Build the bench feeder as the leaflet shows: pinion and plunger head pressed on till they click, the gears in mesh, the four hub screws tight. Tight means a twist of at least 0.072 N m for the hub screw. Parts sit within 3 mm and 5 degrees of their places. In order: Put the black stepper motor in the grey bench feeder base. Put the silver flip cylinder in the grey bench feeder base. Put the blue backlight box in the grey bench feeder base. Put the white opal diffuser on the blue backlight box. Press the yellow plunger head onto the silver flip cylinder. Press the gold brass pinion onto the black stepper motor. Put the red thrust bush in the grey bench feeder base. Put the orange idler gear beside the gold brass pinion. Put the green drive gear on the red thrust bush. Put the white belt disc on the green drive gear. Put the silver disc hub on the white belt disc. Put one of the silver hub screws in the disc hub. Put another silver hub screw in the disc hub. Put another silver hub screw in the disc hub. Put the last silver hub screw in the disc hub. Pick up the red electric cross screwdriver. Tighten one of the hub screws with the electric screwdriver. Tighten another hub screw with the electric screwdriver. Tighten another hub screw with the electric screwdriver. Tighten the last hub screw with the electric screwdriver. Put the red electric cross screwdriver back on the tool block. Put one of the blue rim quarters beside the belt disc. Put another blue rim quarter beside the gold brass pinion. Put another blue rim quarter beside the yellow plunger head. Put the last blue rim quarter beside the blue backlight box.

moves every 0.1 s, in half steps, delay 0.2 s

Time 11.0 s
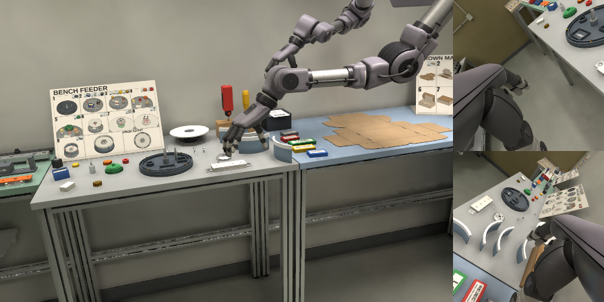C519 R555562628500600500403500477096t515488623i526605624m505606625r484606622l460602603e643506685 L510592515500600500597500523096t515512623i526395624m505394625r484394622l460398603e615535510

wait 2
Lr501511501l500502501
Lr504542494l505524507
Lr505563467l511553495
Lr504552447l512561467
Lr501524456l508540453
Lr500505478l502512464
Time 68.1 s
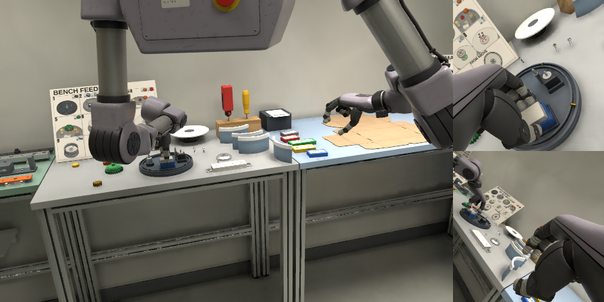C519 R578581524459583538439444556040t515519624i523574626m505575625r489540566l473537560e597548416 L443611557503600502523501403033t515477624i523429625m505429625r488459557l473461552e435562452

L500472500r500501505l500501504
L496448501l500500502
L475436507498498501500r500500502
L448442515l500500501
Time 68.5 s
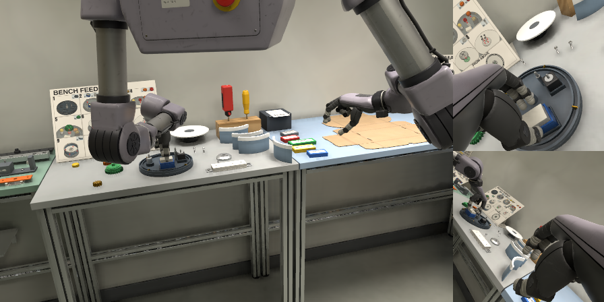C519 R578581524459583538439444556040t515519624i523574626m505575625r489540566l473538560e597548416 L443607557503600502523501403036t514479624i523428625m505428625r489460565l473463558e435562452

L422472523500496500500
L402502528500494500500i500499500m500499500
L396518530498494501500
L395520531500494503500t501501500
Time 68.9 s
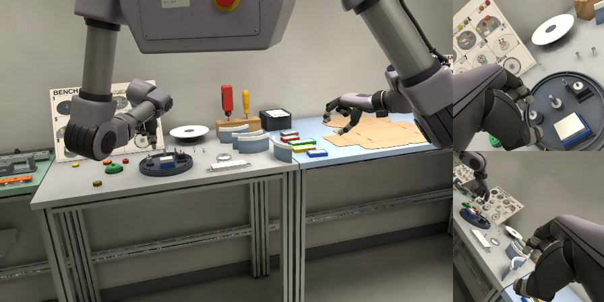C519 R578581524458583538439444556040t515519624i523574626m505575625r489540566l473538560e597548416 L427599562503600502526501403036t514479624i523428625m505428625r489460566l473463559e413557458

L395520531501494502500
L394522529500494500500i500499500m500499500
L394522529498494501500t500501500
L396520530500494503500
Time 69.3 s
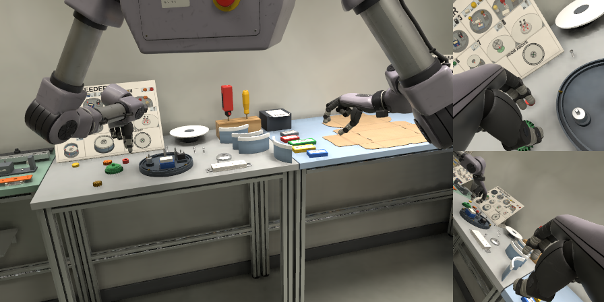C519 R578581524458583538439444556040t515519624i523574626m505575625r489540566l473537560e597548416 L403604569502600501530500405038t515480624i523427625m505427625r489460566l473463559e394547465

L396520530501494502500
L395520531501494502500
L398520531500494503500
L396522530500494503500
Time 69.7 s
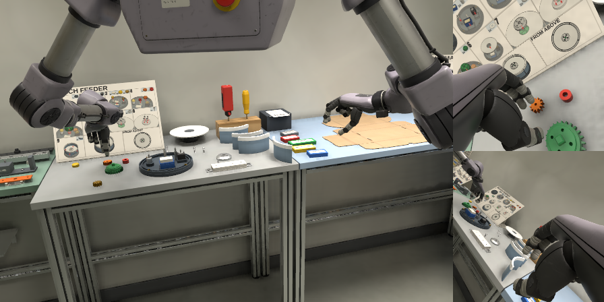C519 R578581524459583538439444556040t515519624i523574626m505575625r489540566l473538560e597548416 L383608575502600500534500406039t515480624i523426625m505426625r489460566l473463559e387541471

L399520530500494503500
L407518527500494503500
L428516521
L447514516501496502500
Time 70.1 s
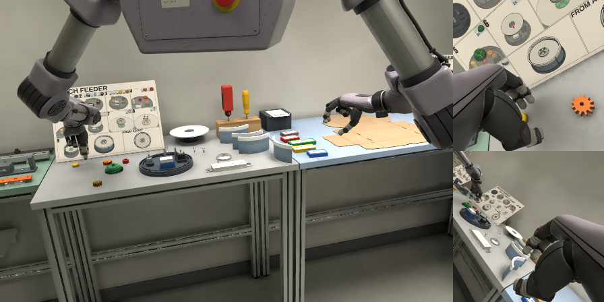C519 R577581524459583538439444556040t515519624i523574626m505575625r489540566l473538560e597548416 L361612582501600500538500407039t515480624i523426625m505426625r489460566l473463559e386539482

L472508509
L492504503
hold
hold
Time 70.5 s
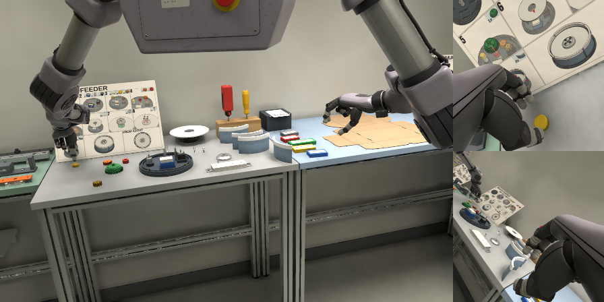C519 R578581524459583538439444556040t515519624i523574626m505575625r489540566l473537560e597548416 L351614585501600500540500408039t515480624i523426625m505426625r489460566l473463559e389537491

L502516499
L503532498t500499500i500502500m500502500
L504536499i500501500m500501500
L502530499t500492499i500504499m500504499r500500499l500500499
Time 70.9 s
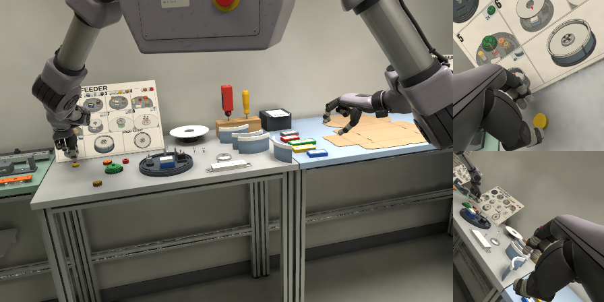C519 R577581524459583538439444556040t515519624i523574626m505575625r489540566l473537560e597548416 L351617585500600500540500408039t515480624i523426625m505426625r489460566l473463559e390538492

L500516500t500498500i500502500m500502500r500499500l500499500
L500506500t500496500i500503500m500503500
Lt501490498i500506499m500505499r500500498l500500498
Lt501482496i499509498m500509497r500500497
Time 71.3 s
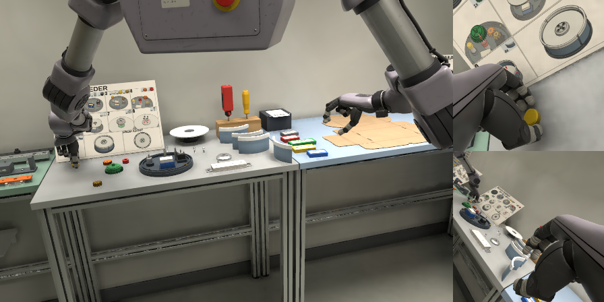C519 R577581524459583538439444556040t515519624i523574626m505575625r489540566l473537560e597548416 L351621585500600501540500408032t515476624i523430625m505430625r489460566l473462559e395540496

Lt501482495i499509498m500509497l500500497
L502498499t501487497i499508499m500508498r500500497l500500498
L503478498i499509498r500500497l500500498
L509456498t501488497m500508498l500500498
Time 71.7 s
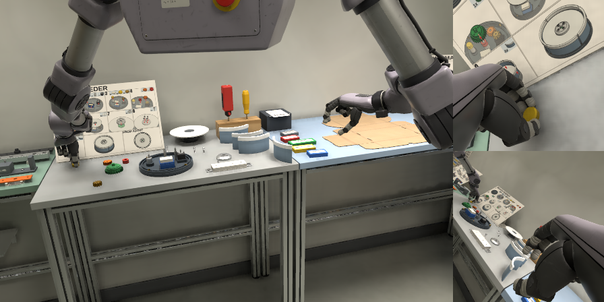C519 R577581524459583538439444556040t515519624i523574626m505575625r489540566l473538560e597548416 L352622585500600500540500408019t516468622i522434624m505434624r489460563l473462556e395540496

L537452492t501485496i499509498m500509498r500500497l500500498
L570458486l500499498
L591472480
L598480480t502484495m500509497r500499498l500499498
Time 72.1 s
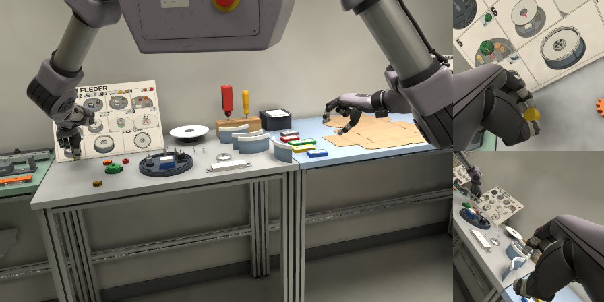C519 R577581525458583538439444556040t515519624i523574626m505575625r489540566l473538560e597548416 L357613583500600500540501408018t515469623i522436625m505435625r489460559l473462554e389539488

L601484480
L601484480
L602482479r500499499l500499499
L601482480
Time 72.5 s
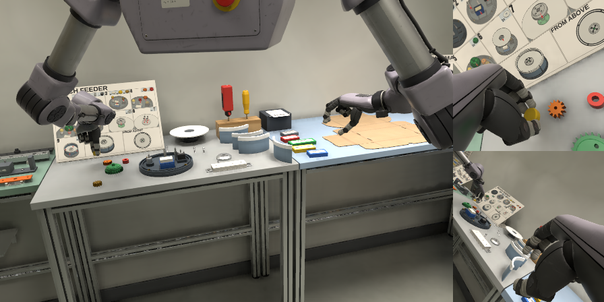C519 R578581524459583538439444556040t515519624i523574626m505575625r489540566l473538560e597548416 L378608579499600501540501408018t516469624i522436625m505436625r488459557l473461552e388541476

L601484480
L599484481
L602482482
L601482480
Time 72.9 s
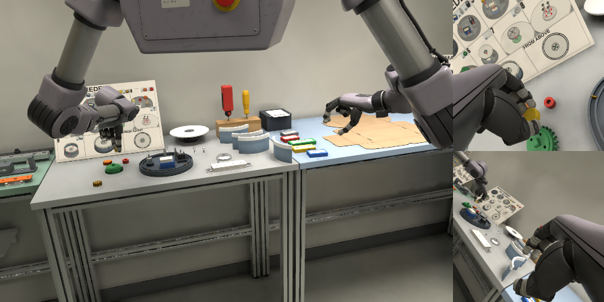C519 R578581524459583538439444556040t515519624i523574626m505575625r489540566l473538560e597548416 L400605574500600501540501408018t516469624i522436625m505436625r488458556l472460551e396548470

L592492482
L577502486
L551518491
L522530496
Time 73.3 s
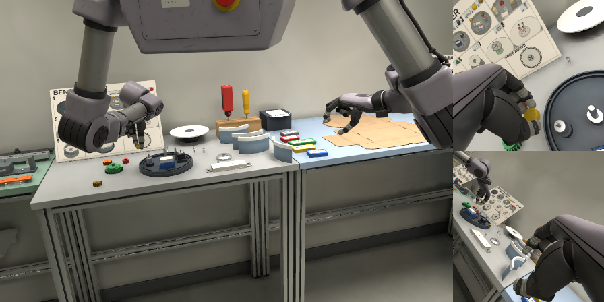C519 R578581524459583538439444556040t515519624i523574626m505575625r489540566l473538560e597548416 L423602569500600501540501408018t516469624i522436625m505436625r488458556l472460551e418559465

L503522498
L500508500
hold
hold
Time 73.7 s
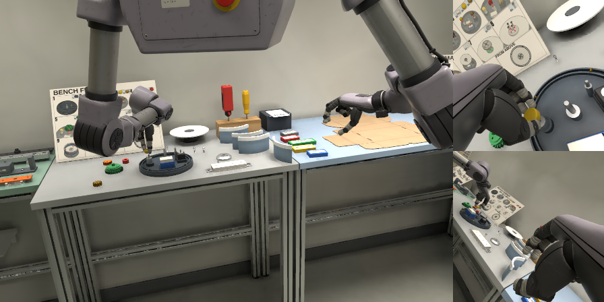C519 R578581524459583538439444556040t515519624i523574626m505575625r489540566l473538560e597548416 L425606568500600500540500408018t516469624i522436625m505436625r488458556l472460551e422560465

L502502499500500503500
L505506496501500504500
L503508498502500503500
L500508497
L500508500
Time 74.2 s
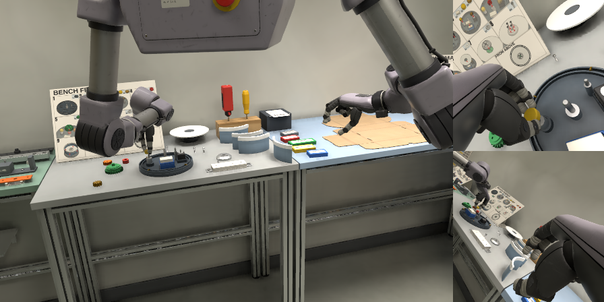C519 R578581524459583538439444556040t515519624i523574626m505575625r489540566l473538560e597548416 L426607568498600501540501408018t516469624i522436625m505436625r488458556l472460551e423560464

L500508500
L500506500
hold
hold
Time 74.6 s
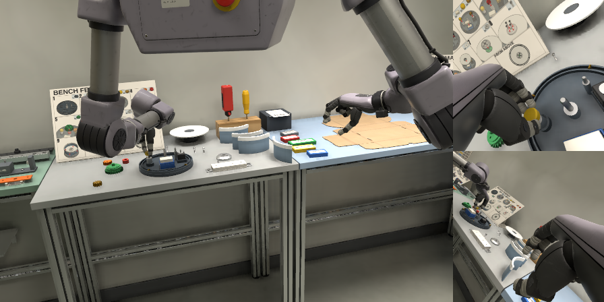C519 R578581524459583538439444556040t515519624i523574626m505575625r489540566l473538560e597548416 L426608568498600502540502408018t516469624i522436625m505436625r488458556l472460551e424561464

L500506500t501480493i499510497m500510495r500499500
L500508500t502471488i499515495m500515493
L502510499t503470487
L500514497t503468486i499516494m500516493
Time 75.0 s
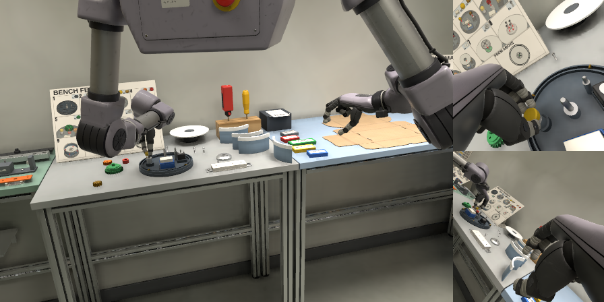C519 R578581524459583538439444556040t515519624i523574626m505575625r489540566l473537560e597548416 L426608568498600502540502408018t516469624i522436625m505436625r488458556l472460551e424561464

L500518497r500500499
L500522497
hold
hold
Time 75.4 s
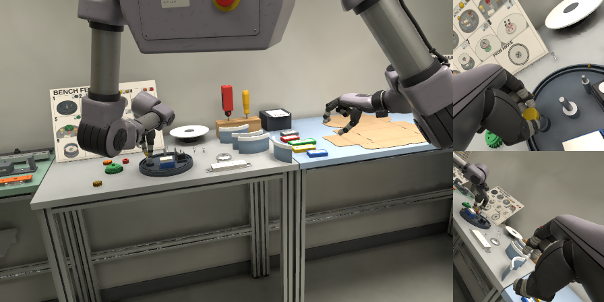C519 R577581524459583538439444556040t515519624i523574626m505575625r489540566l473538560e597548416 L426610568498600502540503408017t515468623i522437625m505436624r488457556l472460551e424561464

hold
L499512496
hold
hold
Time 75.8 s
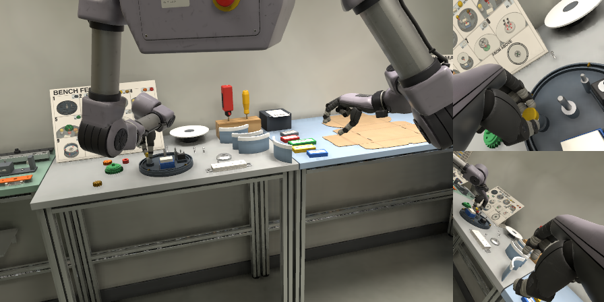C519 R577581524459583538439444556040t515519624i523574626m505575625r489540566l473538560e597548416 L426610568498600502540503408016t514469623i522438624m505437624r488457555l472460551e425561464

L499506496
L499500496
L499496498t505468486i499515495
L499494498
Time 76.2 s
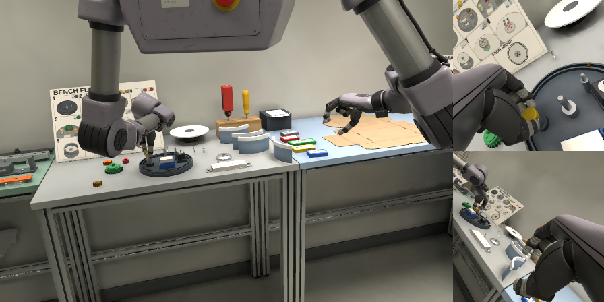C519 R578581524459583538439444556040t515519624i523574626m505575625r489540566l473538560e597548416 L426610568498600502540503408017t514469624i522438624m505436624r488457555l472460551e424561463

L500494500
hold
hold
hold
